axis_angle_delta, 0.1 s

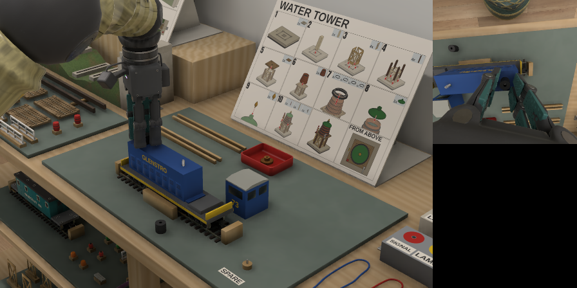R 665 187 124, -1 0 -100, -1 100 0, 28. Camera 393 -1005 734, 29 84 -46, 94 -33 -1

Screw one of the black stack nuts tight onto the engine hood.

position: 0.0 0.0 -0.1; rotation: 0.01 0.01 1.00 26.5
